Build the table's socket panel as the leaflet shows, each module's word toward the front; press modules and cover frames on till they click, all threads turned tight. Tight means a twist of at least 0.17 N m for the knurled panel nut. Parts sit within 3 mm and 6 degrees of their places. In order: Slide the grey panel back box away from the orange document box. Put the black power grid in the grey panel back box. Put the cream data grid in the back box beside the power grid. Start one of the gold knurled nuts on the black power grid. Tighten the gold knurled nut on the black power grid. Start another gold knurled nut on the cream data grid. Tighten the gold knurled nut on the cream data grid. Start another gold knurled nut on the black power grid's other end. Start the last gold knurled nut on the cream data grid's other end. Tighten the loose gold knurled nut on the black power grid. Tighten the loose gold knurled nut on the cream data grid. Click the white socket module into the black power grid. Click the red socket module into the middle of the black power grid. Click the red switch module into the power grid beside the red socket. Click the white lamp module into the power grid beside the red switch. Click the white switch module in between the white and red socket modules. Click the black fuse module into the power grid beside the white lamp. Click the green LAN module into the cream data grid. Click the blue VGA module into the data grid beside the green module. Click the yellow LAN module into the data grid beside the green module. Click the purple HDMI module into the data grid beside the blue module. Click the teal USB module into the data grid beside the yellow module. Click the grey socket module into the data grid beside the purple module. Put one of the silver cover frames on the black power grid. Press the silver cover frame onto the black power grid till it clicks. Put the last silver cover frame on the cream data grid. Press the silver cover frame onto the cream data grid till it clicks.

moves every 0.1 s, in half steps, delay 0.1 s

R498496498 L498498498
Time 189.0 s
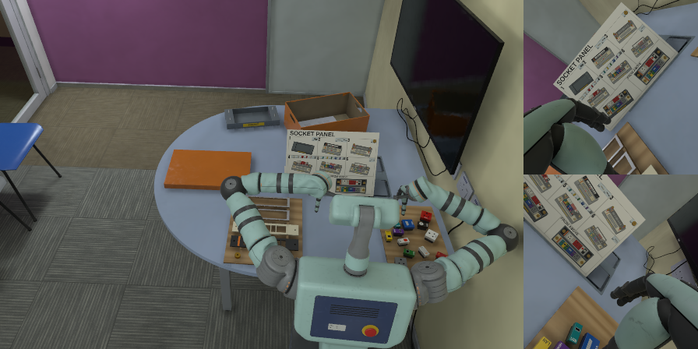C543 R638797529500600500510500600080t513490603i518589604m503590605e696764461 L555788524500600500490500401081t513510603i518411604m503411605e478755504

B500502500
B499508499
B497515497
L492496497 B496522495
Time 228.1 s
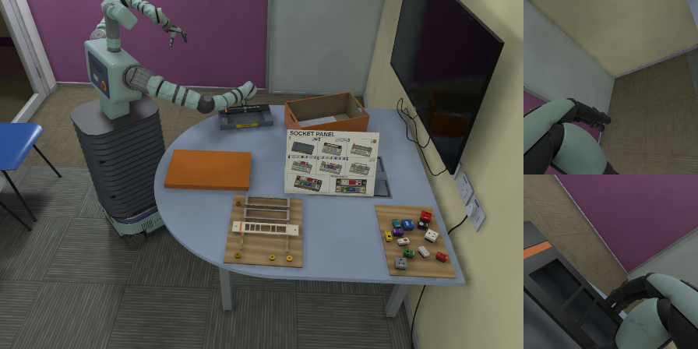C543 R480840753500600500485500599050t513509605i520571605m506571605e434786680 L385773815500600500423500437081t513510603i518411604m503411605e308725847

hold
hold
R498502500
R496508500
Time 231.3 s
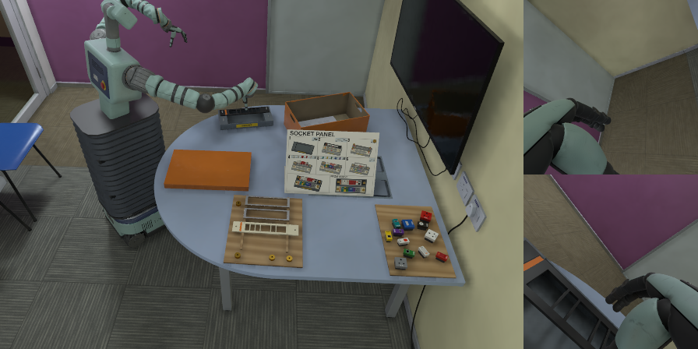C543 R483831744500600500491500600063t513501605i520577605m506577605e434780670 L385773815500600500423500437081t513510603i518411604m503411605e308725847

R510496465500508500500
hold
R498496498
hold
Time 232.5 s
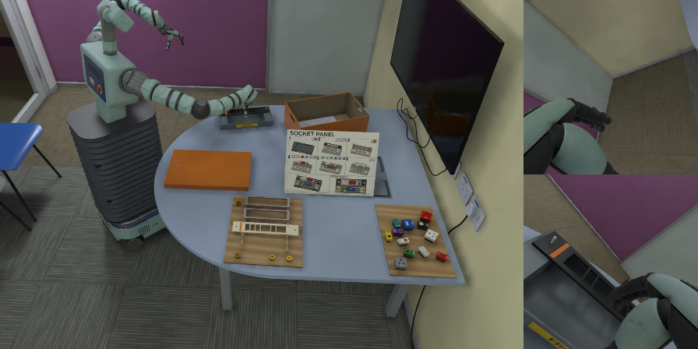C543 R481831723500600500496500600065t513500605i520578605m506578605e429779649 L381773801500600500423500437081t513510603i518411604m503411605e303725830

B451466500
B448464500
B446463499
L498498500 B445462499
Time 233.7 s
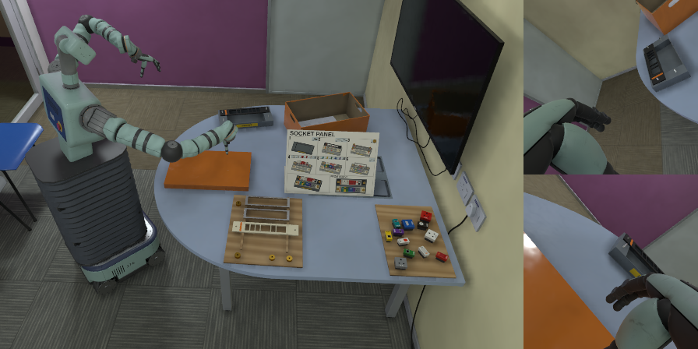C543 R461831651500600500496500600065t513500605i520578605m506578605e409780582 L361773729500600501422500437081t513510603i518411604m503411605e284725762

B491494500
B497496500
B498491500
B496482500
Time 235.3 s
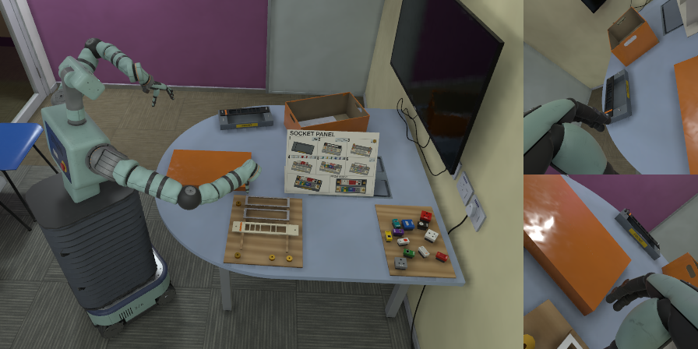C543 R489831584500600500497500600065t513500605i520578605m506578605e437779515 L390773663500600500422500437081t513510603i518411604m503411605e313725696

B489450499
B491457500
B492466500
B494475499
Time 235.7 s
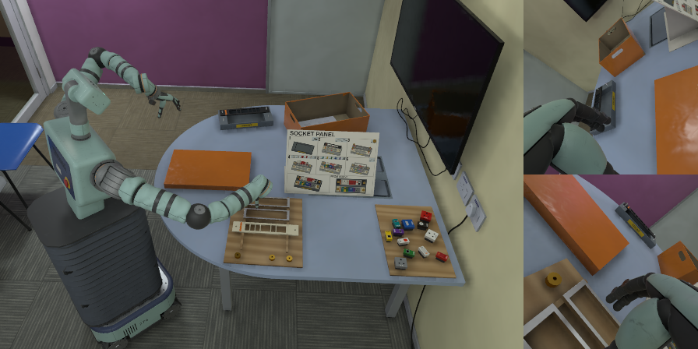C543 R499831563500600500497500600065t513500605i520578605m506578605e447779495 L400773642500600501422500438081t513510603i518411604m503411605e323725676

B497484499
hold
hold
hold
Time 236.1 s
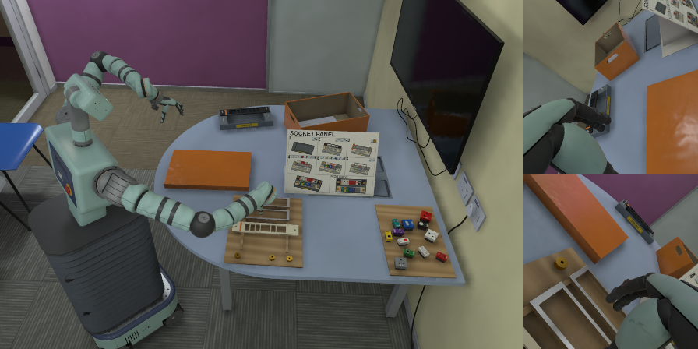C543 R503831556500600500497500600065t513500605i520578605m506578605e450779487 L404773635500600500422500438081t513510603i518411604m503411605e327725669

hold
hold
hold
hold
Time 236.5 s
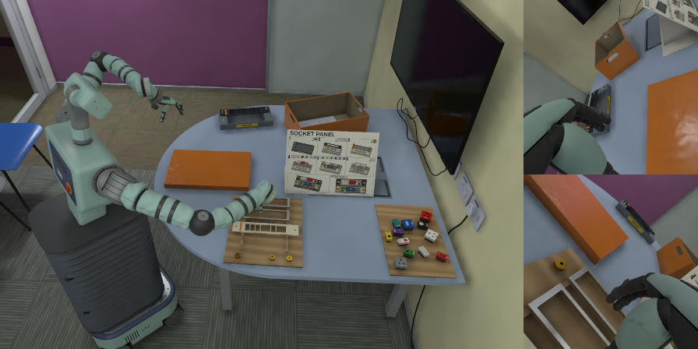C543 R503831557500600500497500600065t513500605i520578605m506578605e450779487 L403773636500600500422500438081t513510603i518411604m503411605e327725669

hold
hold
R502498484500502500500
R510504465500506500500
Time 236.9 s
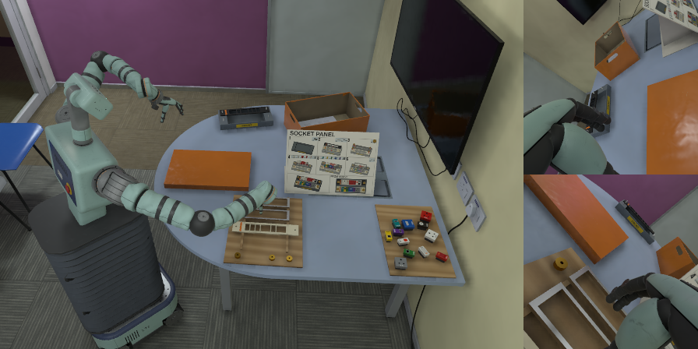C543 R503831557500600500497500600065t513500605i520578605m506578605e450779487 L404773636500600500422500438081t513510603i518411604m503411605e327725669

R515514449500510500500
R518522444500510498500
R515532451500508498500
R509538467500506500500
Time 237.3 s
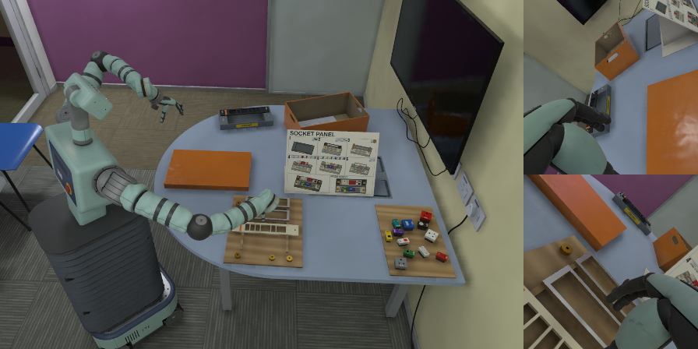C543 R506834547500600500503500600065t513500605i520578605m506578605e448780483 L404773635500600500422500438081t513510603i518411604m503411605e327725669

R504538484
R501532494
R498518498
hold
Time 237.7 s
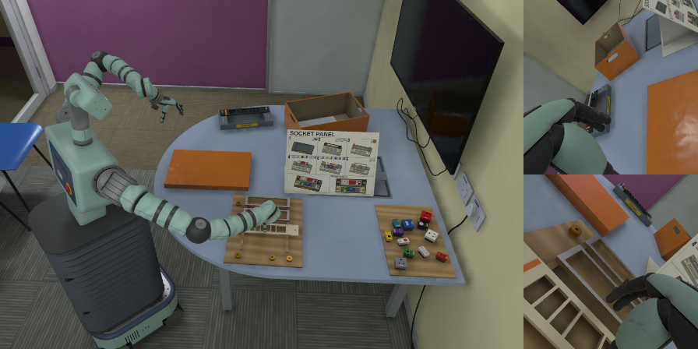C543 R508843542500600500506500600065t513500605i520578605m506578605e447785484 L404773636500600500422500438081t513510603i518411604m503411605e327725669

hold
hold
hold
R498508500500502500500
R498522500
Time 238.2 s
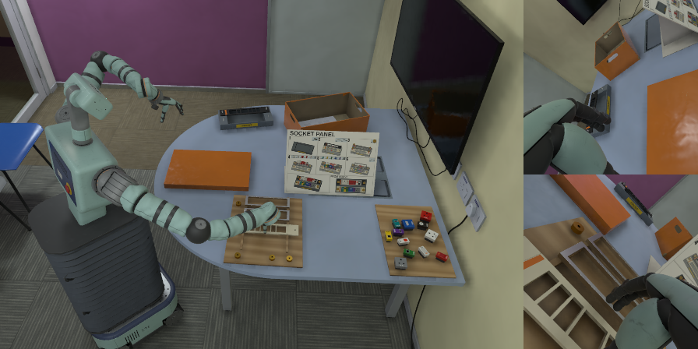C543 R508844542500600500506500600065t513500605i520578605m506578605e447786484 L404773636500600500422500438081t513510603i518411604m503411605e327725669

R498524500
R498520500
R496510500
R496500500
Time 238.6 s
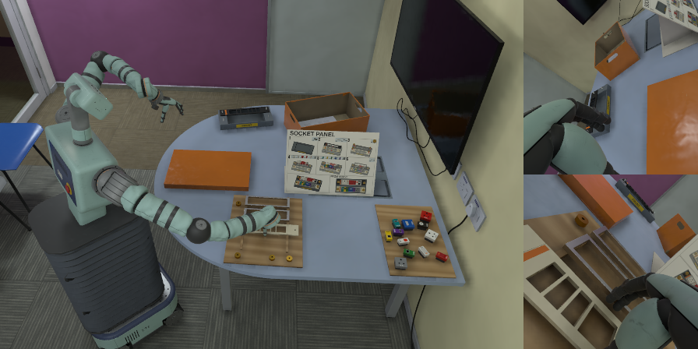C543 R508850542500600500507500600065t513500605i520578605m506578605e447788486 L404773636500600500422500438081t513510603i518411604m503411605e327725669

hold
Rt500502500i500497500m500497500
Rt500505500i500495500m500495500
Ri500495500m500495500
Rt500504500i500495500m500495500
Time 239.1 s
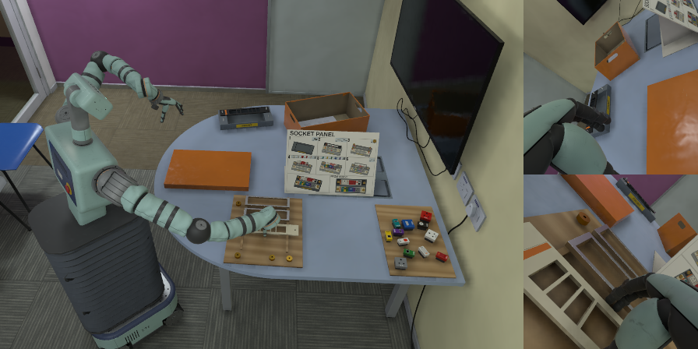C543 R508850542500600500507500600061t513502605i520576605m506576605e447788486 L404773636500600500422500438081t513510603i518411604m503411605e327725669

Rt500504500i500495500m500495500
Rt500504500i500495500m500495500
Rt500501500i500499500m500499500
Rt500511500i499496500m500496499
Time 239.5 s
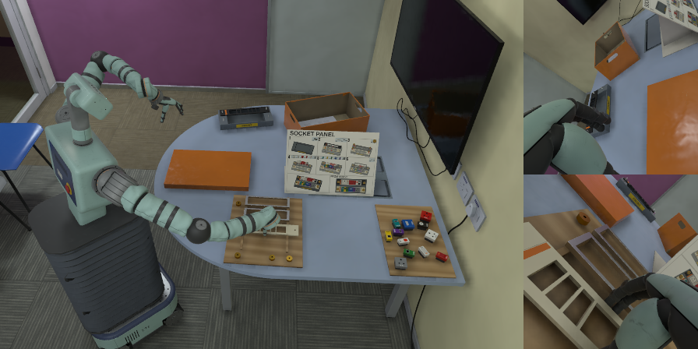C543 R508850542500600500507500600053t513505605i520571605m506571606e447788486 L404773636500600500422500438081t513510603i518411604m503411605e327725669

Rt501522498i499491499m500491498
Rt502529495i499487499m499487497
hold
Rt502528495i499485498m499485497
Ri499484498m500485497
hold
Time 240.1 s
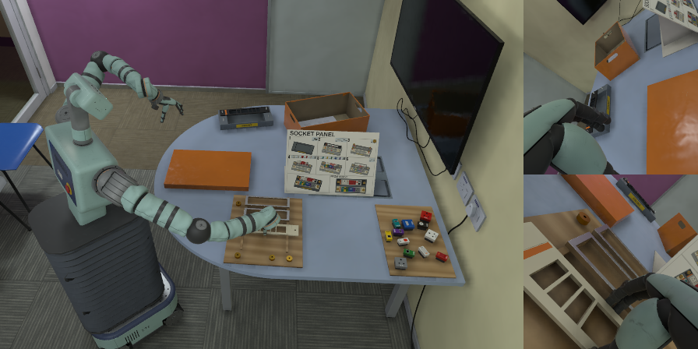C543 R508850542500600500507500600050t513508605i520570605m505570605e447788486 L404773636500600500422500438081t513510603i518411604m503411605e327725669

hold
R498478500
R498458500
R496436500
R496422502
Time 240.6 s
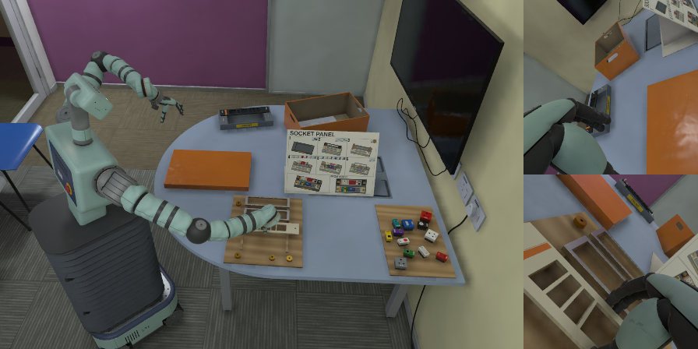C543 R508846542500600500507500600050t513507605i520570605m505570605e447786485 L404773636500600500422500438081t513510603i518411604m503411605e327725669

R496414500
R496412500500500500500e509452487
R498414502
R498420500
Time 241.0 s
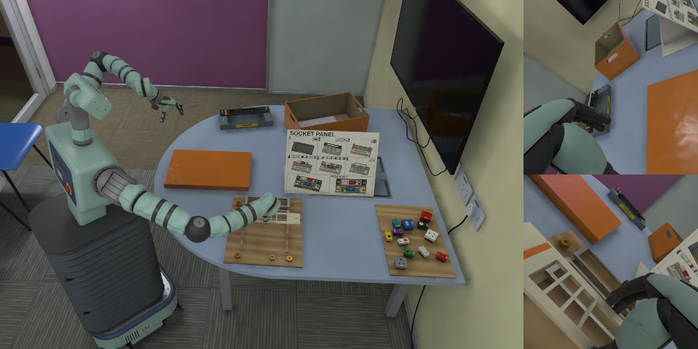C543 R508829542500600500507500600050t513507605i520570605m506570605e448777480 L404773636500600500422500438081t513510603i518411604m503411605e327725669

R496436500
R496452502
R498474502
R498488500
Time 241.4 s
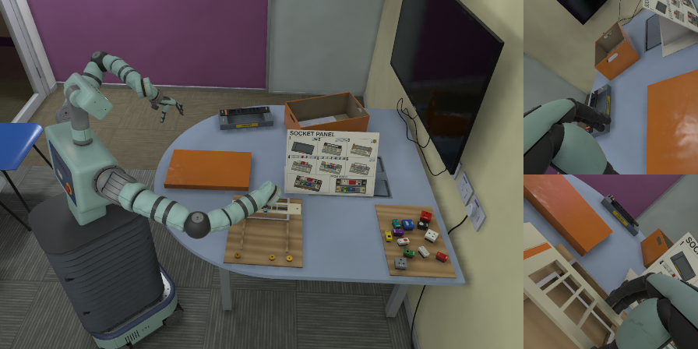C543 R508816542500600500507500600050t513507605i520570605m506570605e448770478 L404773636500600500422500438081t513510603i518411604m503411605e327725669

hold
Rt501528494i499485498
hold
B501506501
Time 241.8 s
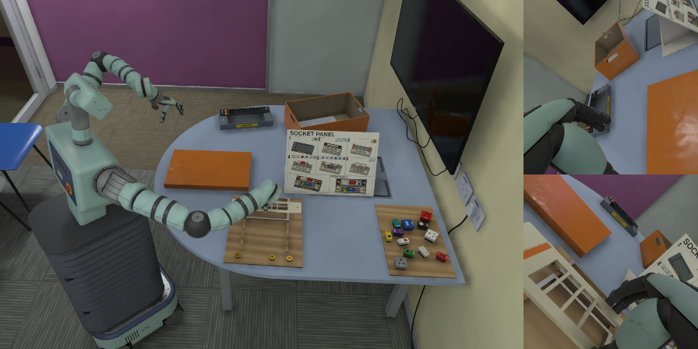C543 R508815542500600500507500600050t513507605i520570605m506570605e449770478 L404773636500600500422500438081t513510603i518411604m503411605e327725669

B502516504
B503526507
B504536509
B505546511
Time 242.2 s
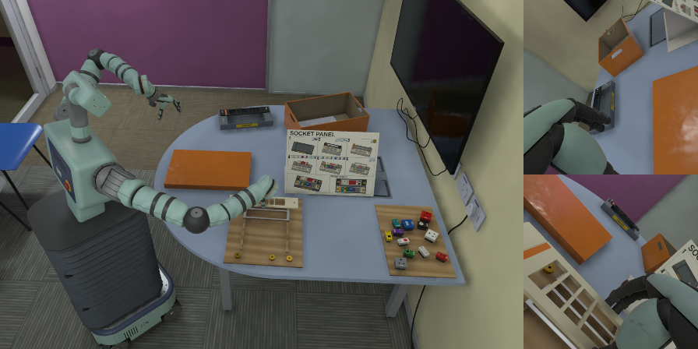C543 R504815551500600500505500600050t513507604i520570605m506570605e446770485 L398773643499600501423500437081t513510603i518411604m503411605e322725675

B506554513
B507559515
B508563516
B508565516
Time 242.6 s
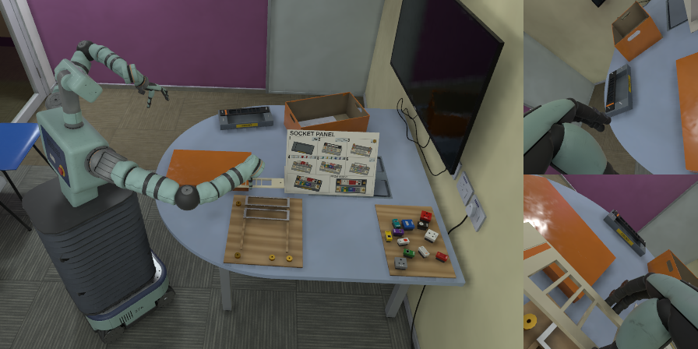C543 R490815580500600500501500600050t513507604i520570605m506570605e436770509 L380773667500600500425500433081t513510603i518411604m503411605e304725693

B507565516
B507562516
B506558515
B506552513
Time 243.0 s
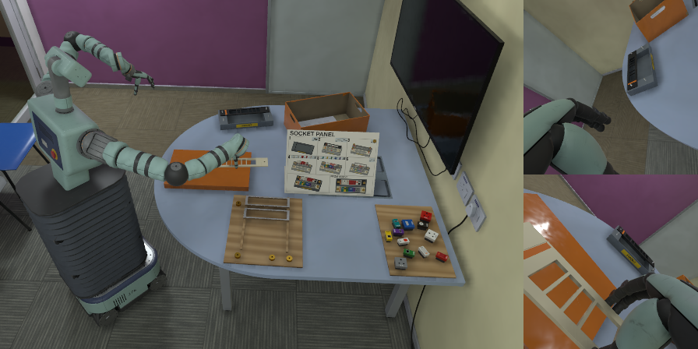C543 R471814615500600500496500600050t513507604i520570605m506570605e419770544 L357774697500600500429500429081t513510603i518411604m503411605e277725720

B505545511
B504535509
B503525506
B502514504
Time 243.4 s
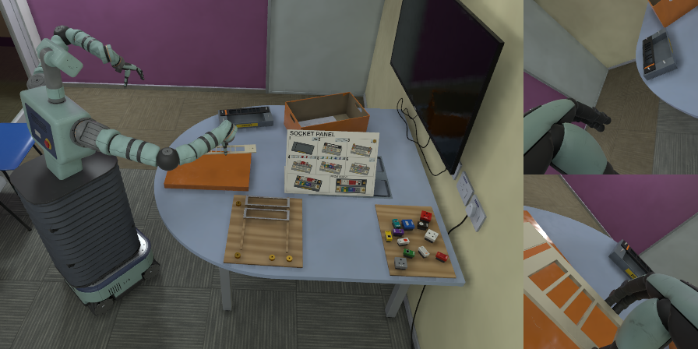C543 R461814632500600500493500600050t513507604i520570605m506570605e412770558 L344774711500600500431500428081t513510603i518411604m503411605e266725731

B503505502
B509503503
B519507505
B530512508
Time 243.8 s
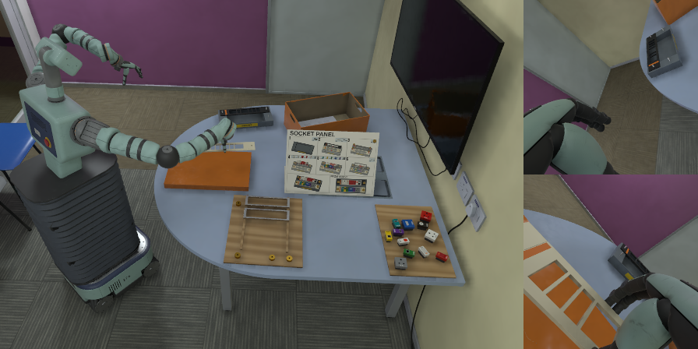C543 R461814636500600501492499600050t513507604i520570605m506570605e411770564 L343773713500600501432500427081t513510603i518411604m503411605e263725735

B540516511
B548519514
B554522516
B557523516
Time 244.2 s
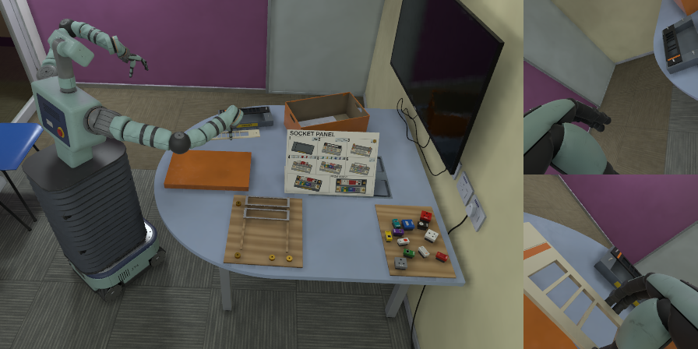C543 R467815663500600500488500599050t513507604i520570605m506570605e419770586 L347774736500600500435500424081t513510603i518411604m503411605e265726751

B559524517
B559524517
B557523516
B552521515
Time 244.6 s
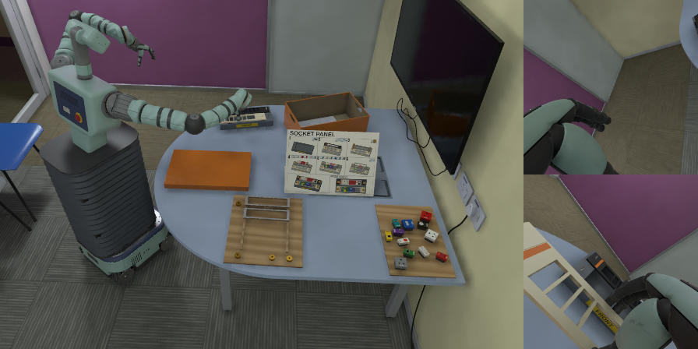C543 R474815698500600500483500599050t513507604i520570605m506570605e430770618 L351774765500600500438500421081t513510603i518411604m503411605e268725776

B546518514
B537515511
B527511508
B517507505
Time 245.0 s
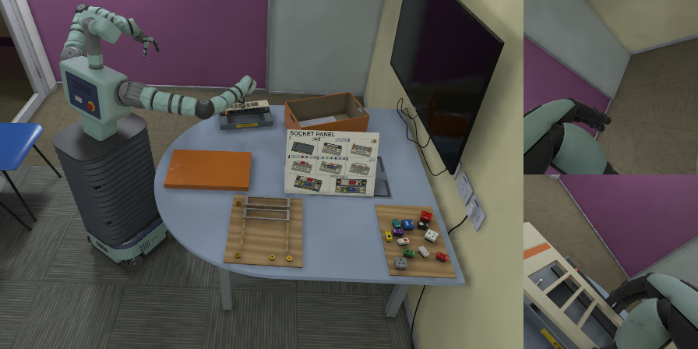C543 R478815725500600500479500598050t513507604i520570605m506570605e437770644 L352774787500600500441499419081t513510603i518411604m503411605e269725796

hold
hold
R498498496 B500500500
R503514506500502500500
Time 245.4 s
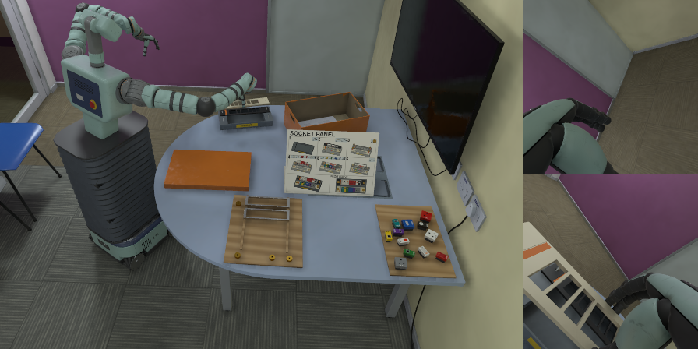C543 R478814727500600500479500598050t513507604i520570605m506570605e438770650 L351773788500600501442500419081t513510603i518411604m503411605e269725800

R508534521500504500500
R511552529500504500500
R511562527500506498500
R508560519500506498500
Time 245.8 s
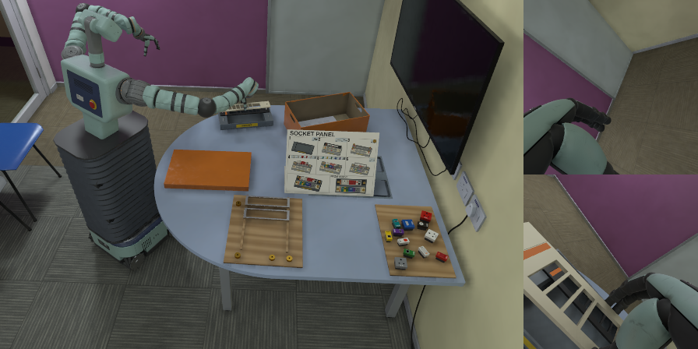C543 R480824733499600500481500598050t513507604i520570605m506570605e438774655 L352774790500600500442500419081t513510603i518411604m503411605e269725800

R507552513
R503544506500502498500
R500534504
R498518502
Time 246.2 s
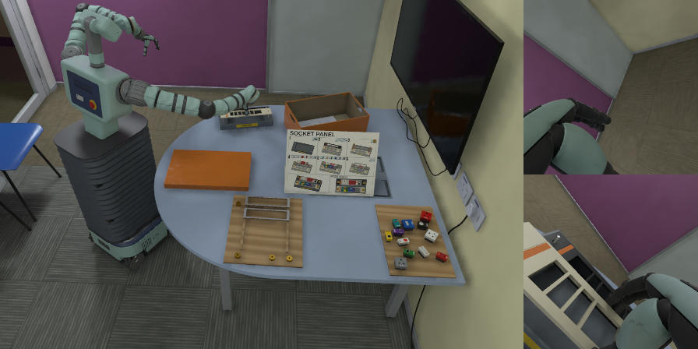C543 R482836735500600500484500599050t513507604i520570605m506570605e437781662 L352773789500600500442500419081t513510603i518411604m503411605e269725800

hold
hold
hold
hold
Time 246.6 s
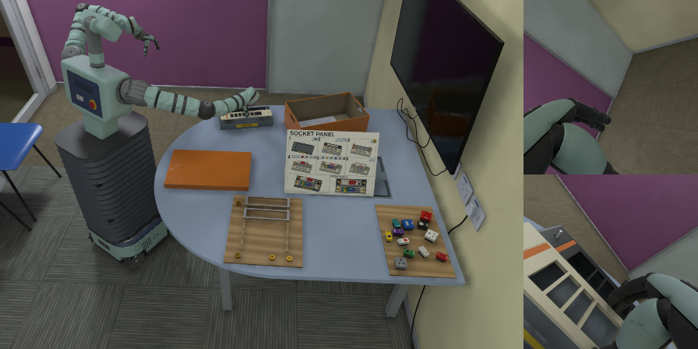C543 R482838735500600500484500599050t513507604i520570605m506570605e437783663 L352773789500600500442500419081t513510603i518411604m503411605e269725800

hold
hold
R496494500
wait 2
R496496500
hold
R496502500
R498506500500502500500
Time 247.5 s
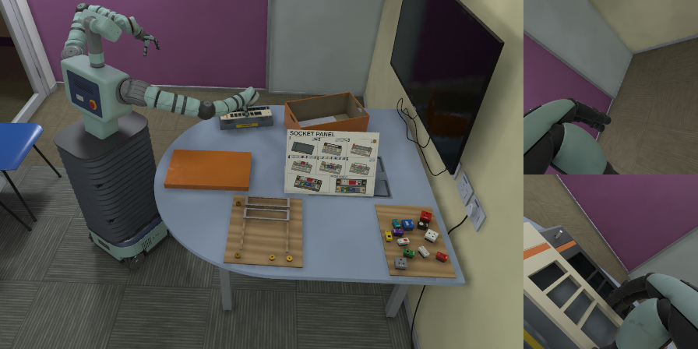C543 R482838735500600500484500599050t513507604i520570605m506570605e436783663 L352773789500600500442500419081t513510603i518411604m503411605e269725800

R498506500
R496504500
R496502500
R498502500
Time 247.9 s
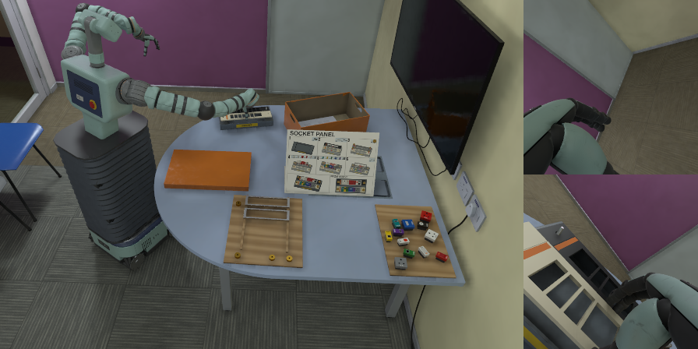C543 R482840735500600500485500599050t512507604i520570605m506570605e436784663 L352773789500600500442500419081t513510603i518411604m503411605e269725800

hold
Rt503528495
hold
hold
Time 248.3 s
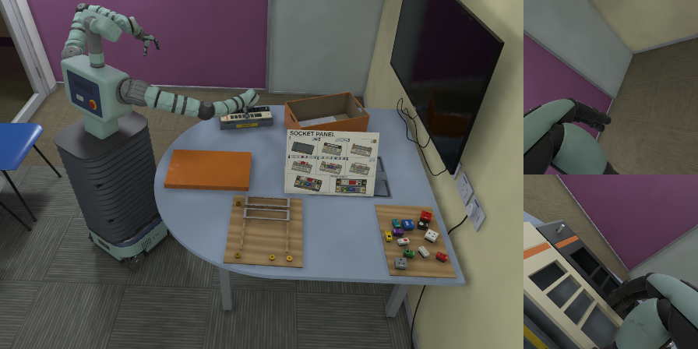C543 R482841736500600500485500599050t513507604i520570605m506570605e436784664 L352773789500600500442500419081t513510603i518411604m503411605e269725800

R496500498
R496508498
R496512500
R496510500
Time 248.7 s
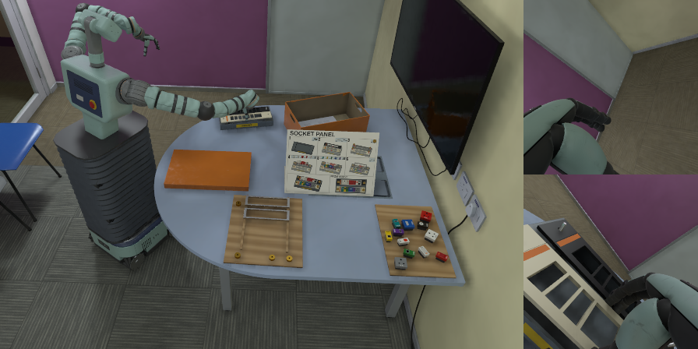C543 R482842736500600500485500599050t513507604i520570605m506570605e436785664 L352773789500600500442500419081t513510603i518411604m503411605e269725800

R496504498
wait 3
Rt502522497i499489499m499489498
Rt501507500i500496500m500496500
Rt500499500i500501500m500501500
Rt500499500i500501500m500501500
Rt500499500i500502500m500502500
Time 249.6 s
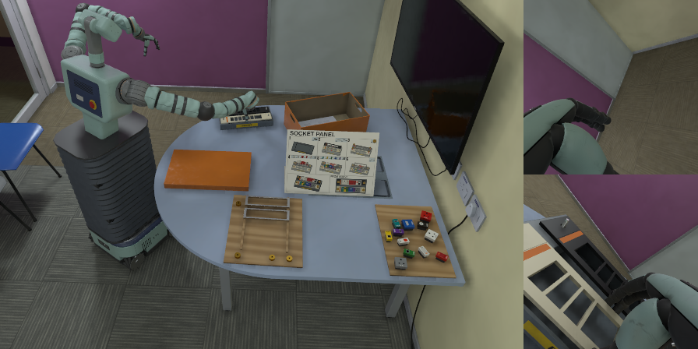C543 R482844735500600500485500599054t513505604i520572605m505572605e435786665 L352773789500600500442500419081t513510603i518411604m503411605e269725800

Rt500498500i500502500m500502500
Rt500494500i500505500m500505500
Rt500495500
Rt500498500i500502500m500502500
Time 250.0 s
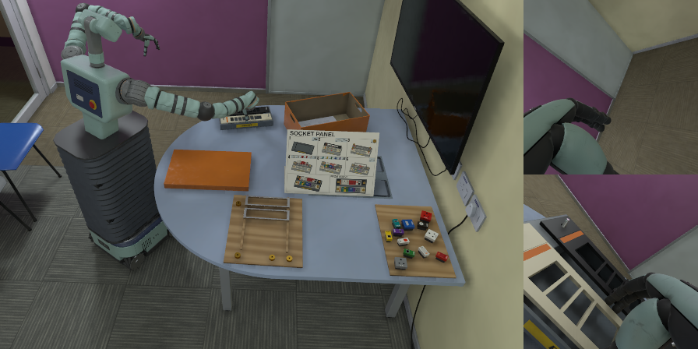C543 R482844735500600500485500599062t513501604i520576605m505576605e435786665 L352773789500600500442500419081t513510603i518411604m503411605e269725800

Rt500501500
Rt500502500i500499500m500499500
hold
R498492500
R496474500t500501500
R496452498t500503500i500497500m500497500
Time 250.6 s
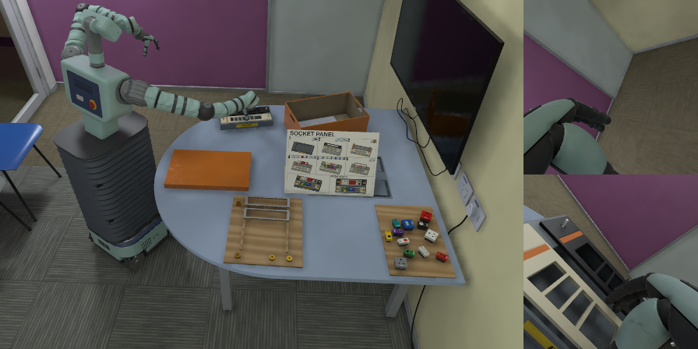C543 R482843736500600500485500599061t513502604i520576605m505576605e435786665 L352773789500600500442500419081t513510603i518411604m503411605e269725800

R493440491t500504500i500498500m500498500
R486440484t500511500i500494500m500495499
R478458476t500504500m500496500
R475480471t500504500i500495500m500495500e502482460
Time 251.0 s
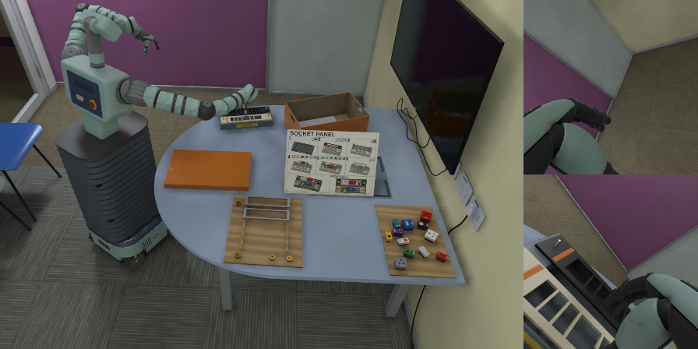C543 R481832733501600500485500599050t513509605i520572605m505572605e437780658 L352773789500600500442500419081t513510603i518411604m503411605e269725800

R484494480t500504500i500495500m500495500
Rt500501500i500499500m500499500
R496498500t501511499i500495500m500495499
Rt500501500i500498500m500498500
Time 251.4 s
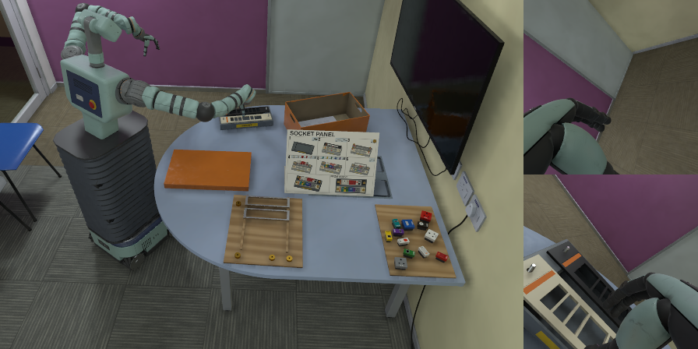C543 R478831730500600500485500599043t513512604i520567605m505568605e437778652 L352773789500600500442500419081t513510603i518411604m503411605e269725800

Rt500507499i500495499m500496499
Rt500497500i500501500m500500501 B496498499
Ri500501500 B488493497
B479488495
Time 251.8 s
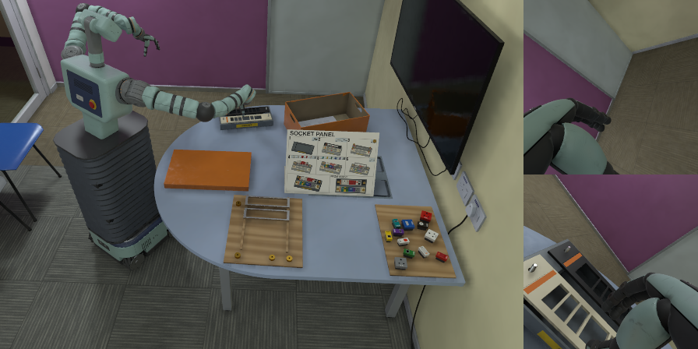C543 R478831729500600500485500599036t513516604i520564605m505565605e437778651 L352774789500600500442500419081t513510603i518411604m503411605e269725799

B471484493
B463480491
B456476490
B451473489
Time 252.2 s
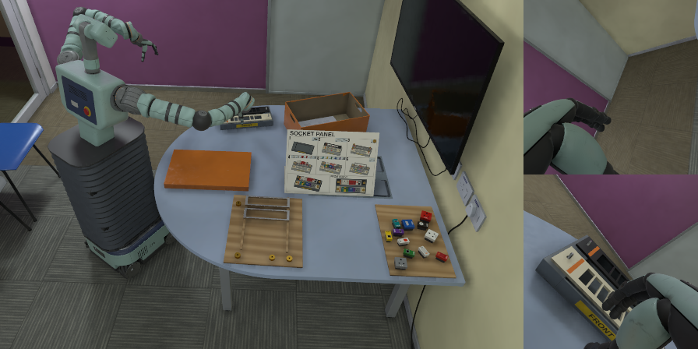C543 R477831708500600500487500599039t513514604i520565605m505565606e435778634 L352773771500600500440500420081t513510603i518411604m503411605e270725786

B447471488
B444470486
B441468486
B440467486
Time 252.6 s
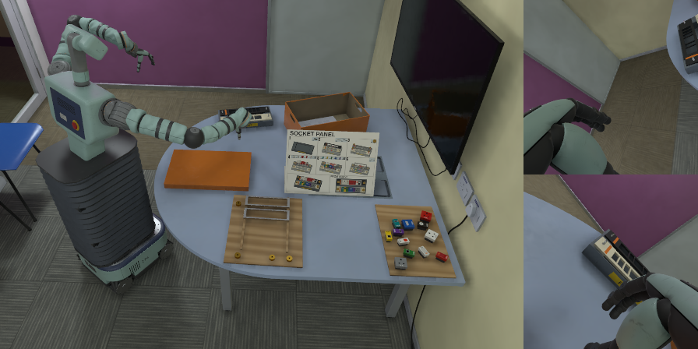C543 R475831675500600500491500600039t513514604i520565605m505565606e429778604 L352773742500600500437500423081t513510603i518411604m503411605e270725761

B441468486
B444470486
B447471487
B451473488
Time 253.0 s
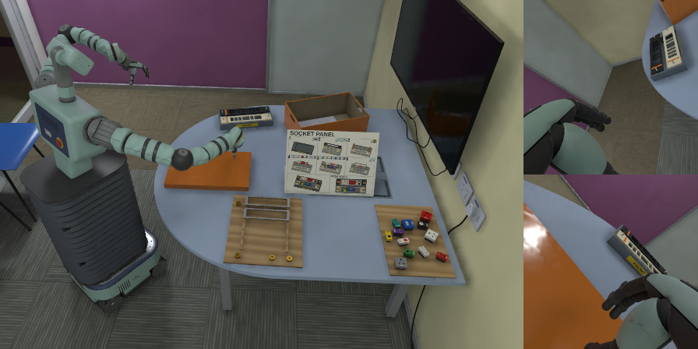C543 R470831638500600500496500600039t513514604i520565605m505565606e422778570 L351773710500600500434500425081t513510603i518411604m503411605e270725734

B456476490
B463480492
B471484493
B479488495
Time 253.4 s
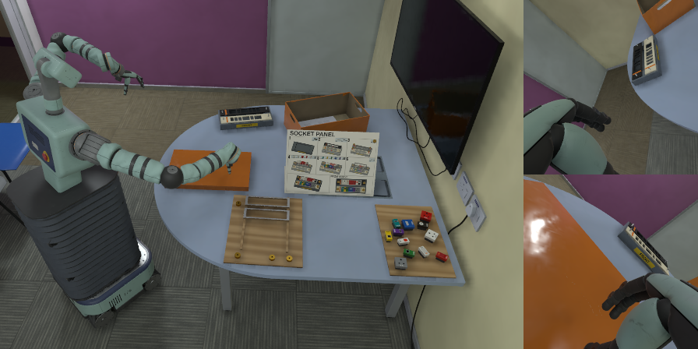C543 R466831613500600501498499600039t513514604i520565605m505565606e416778544 L349773688500600501431500427081t513510603i518411604m503411605e269725713

B488493497
B496497499
B500494499
B500485497
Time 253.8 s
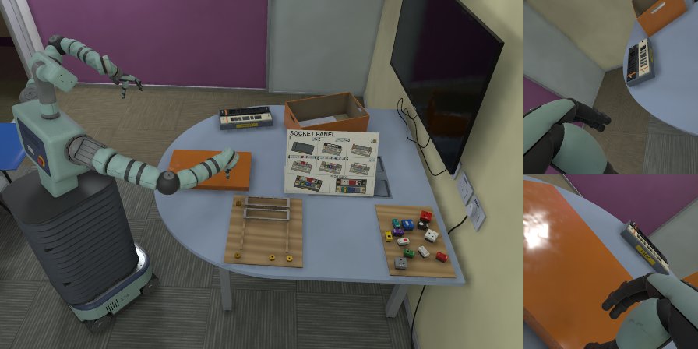C543 R466831607500600500499500600039t513514604i520565605m505565606e415778536 L349774684500600500431500428081t513510603i518411604m503411605e269725706

B500475495
B500467494
B500458492
B499450490
